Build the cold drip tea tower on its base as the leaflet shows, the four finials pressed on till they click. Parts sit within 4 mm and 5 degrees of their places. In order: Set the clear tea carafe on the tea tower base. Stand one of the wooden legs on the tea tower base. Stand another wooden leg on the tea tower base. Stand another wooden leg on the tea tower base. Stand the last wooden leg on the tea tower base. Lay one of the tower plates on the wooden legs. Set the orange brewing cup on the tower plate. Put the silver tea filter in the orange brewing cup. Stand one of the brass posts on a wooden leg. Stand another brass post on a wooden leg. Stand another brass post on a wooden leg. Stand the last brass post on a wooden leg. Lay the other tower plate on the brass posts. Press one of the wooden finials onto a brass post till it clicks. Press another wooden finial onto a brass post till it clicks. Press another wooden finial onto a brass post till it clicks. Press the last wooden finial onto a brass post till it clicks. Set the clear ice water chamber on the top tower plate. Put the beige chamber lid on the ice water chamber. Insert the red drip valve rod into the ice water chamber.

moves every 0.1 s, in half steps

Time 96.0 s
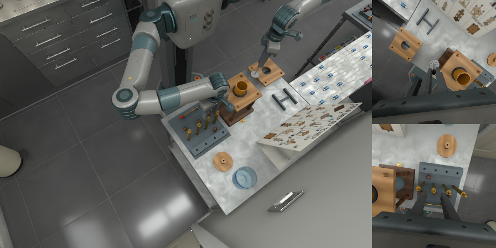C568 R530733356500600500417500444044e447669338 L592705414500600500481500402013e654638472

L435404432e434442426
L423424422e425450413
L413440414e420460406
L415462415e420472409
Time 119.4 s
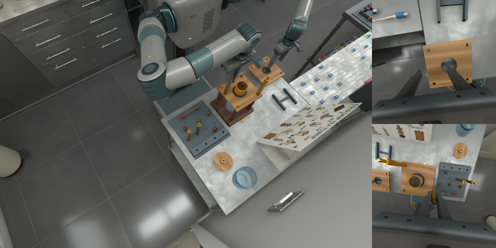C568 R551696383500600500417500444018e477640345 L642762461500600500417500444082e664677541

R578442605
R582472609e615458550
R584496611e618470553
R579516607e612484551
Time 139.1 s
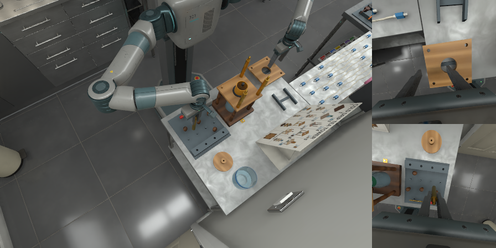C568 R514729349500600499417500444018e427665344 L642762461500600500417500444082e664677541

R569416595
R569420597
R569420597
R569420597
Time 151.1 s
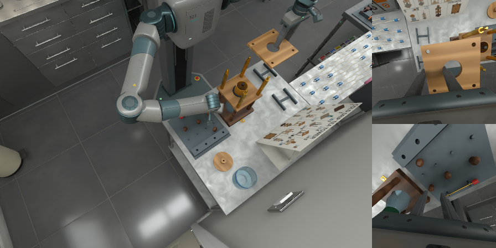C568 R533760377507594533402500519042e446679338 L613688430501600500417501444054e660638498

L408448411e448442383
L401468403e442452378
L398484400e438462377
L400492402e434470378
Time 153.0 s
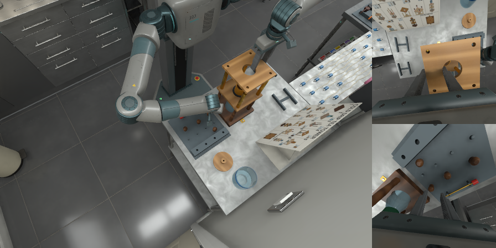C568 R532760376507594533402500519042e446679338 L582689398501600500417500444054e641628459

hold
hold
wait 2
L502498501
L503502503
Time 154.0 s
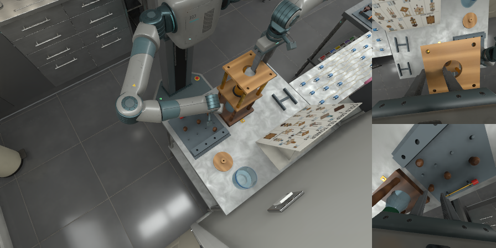C568 R532760376507594534402500519042e446679338 L583691398501600500417500444054e642630459

L500510503
L499510504
L499510504
L500510503
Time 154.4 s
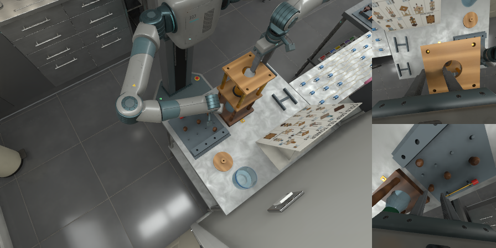C568 R532760376507594533402500519042e446679338 L583693398501600500417500444054e642631458

L500510503
L500512503
L500512503
L500512503
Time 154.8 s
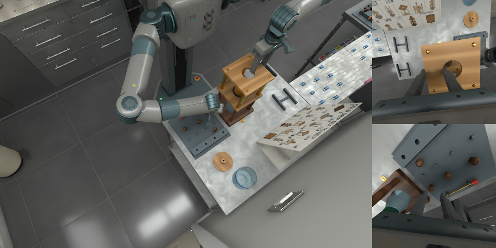C568 R532760376507594534402500519042e446679338 L583695398501600500417500444054e643632458

L499510502
L499510502
hold
L499504504
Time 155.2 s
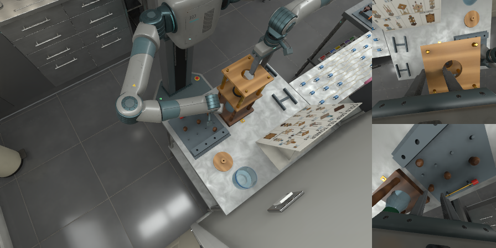C568 R532760376507594534402500519042e446679338 L583697398500600500417500444054e643633458

hold
hold
hold
hold
L500500503502500501519
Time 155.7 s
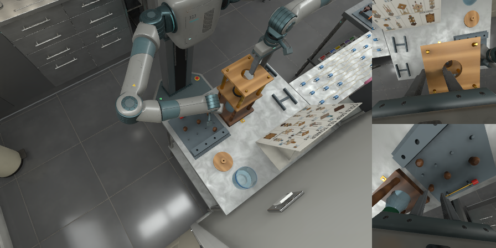C568 R532760376507594533402500519042e446679338 L583697398500600500417500444054e643633458

hold
hold
L500498503500500500500
hold
hold
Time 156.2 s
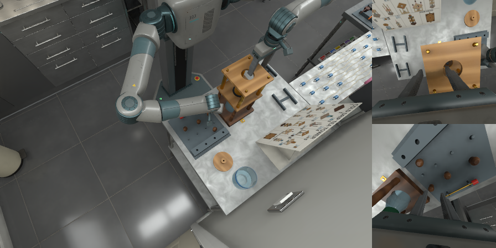C568 R532760376507594534402500519042e446679338 L583697398500600500417500444073e643633458

R508508507 L500484503e493490499
R514522512 L503466505e493480508
R517538514 L520440517
R515550513 L541424536
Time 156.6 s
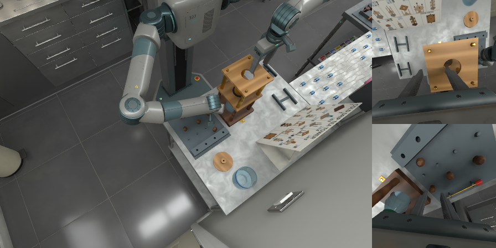C568 R534764378507594534402500519042e448681338 L584692399500600500417500444073e643631459

R511554509e523526499 L569432558
R508550507 L591450575
R505536504 L606470588e560516611
R500522503 L611482592e559522618
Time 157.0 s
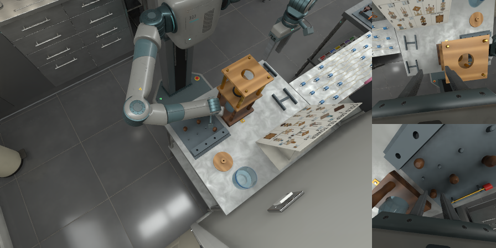C568 R535772378507594534402500519042e451684338 L599684411500600500417500444073e650630473

R499510502 L612486593
L611490595
L611490592
L611494592e536540617
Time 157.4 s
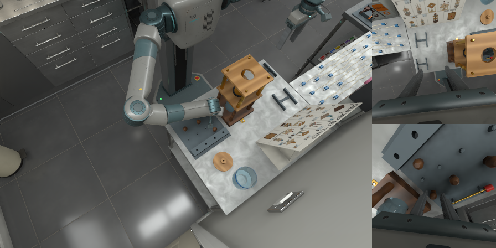C568 R535773378507594533402500519042e451685338 L617682425500600500417500444073e659635494

L605504587
L592516578
L563528555
L538532533
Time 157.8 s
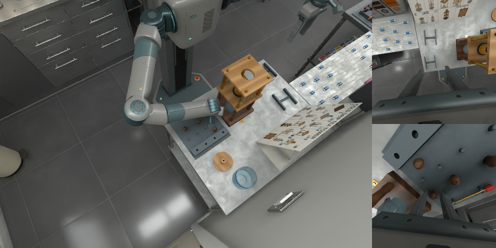C568 R535773379507594533402500519042e451685338 L631685437499600500417499444073e663642510

L514528515
L503518505
L499508502
L499502502
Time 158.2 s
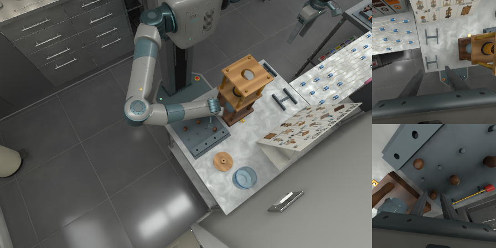C568 R535773378507594533402500519042e451685338 L632688438500600500417500444073e664645513

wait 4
L496498502
L494498500
hold
hold
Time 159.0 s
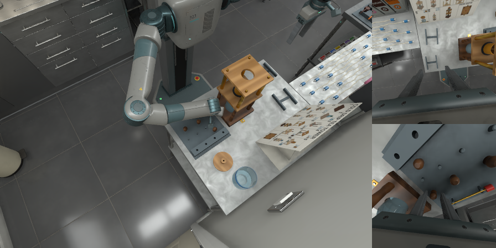C568 R535773378507594533402500519042e451685338 L632689438500600500417500444073e664645513

L497498500
hold
hold
R499498502500500500472
hold
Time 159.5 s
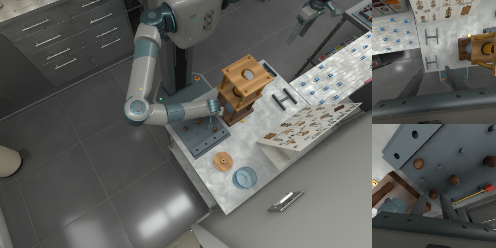C568 R535773378507594533402500519026e451685338 L632689438500600500417500444073e664645512

hold
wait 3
R499484502
R499464502
R499428502
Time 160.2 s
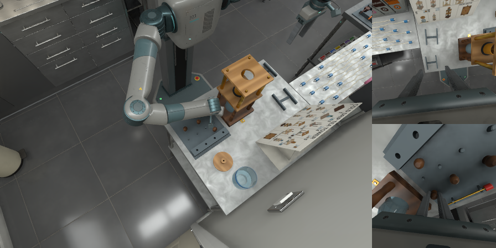C568 R535771378507594533402500519023e451684338 L632689438500600500417500444073e664645512

R499398502
R499374502
R499362502e493426502
R499358502e492422503
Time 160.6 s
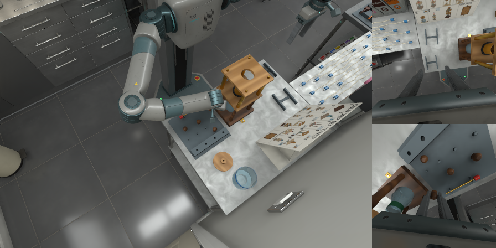C568 R535753378507594533402500519023e449675338 L632689438500600500417500444073e664645512

R500356503e498420506
R502356504
R505356504
R507358504
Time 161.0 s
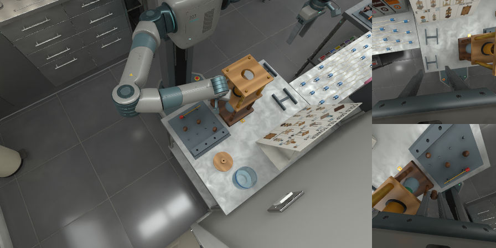C568 R536730379507594533402500519023e448662339 L632689438500600500417500444073e664645512

R510358504e516426512
R513358503
R513356503
R513358503
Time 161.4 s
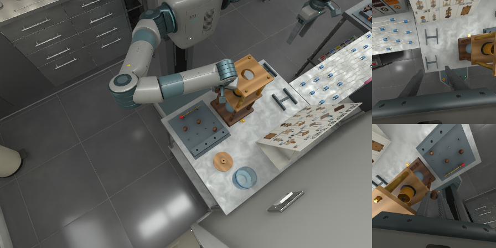C568 R538707379507594533402500519023e450651341 L632688438500600500417500444073e664645512

R514362505e527432518
R517380505e530438518
R522404506
R540448509
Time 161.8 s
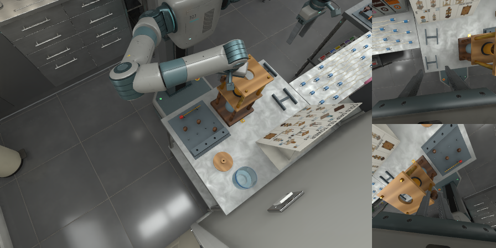C568 R541687379506594533402500519023e454640344 L632689438500600500417500444073e664645512

R560484510
R592502514
R616498516e617486509
R632486520e630480518
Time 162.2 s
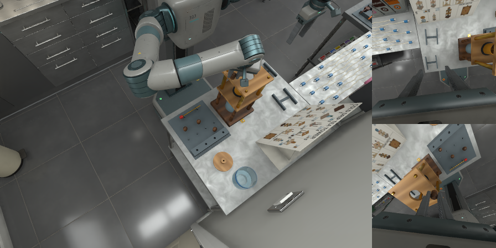C568 R554685381506594534402499519023e468638345 L632688437500600500417500444073e664645512

R637480519e635478528
R639476521e637482535
R636478521
R627486518
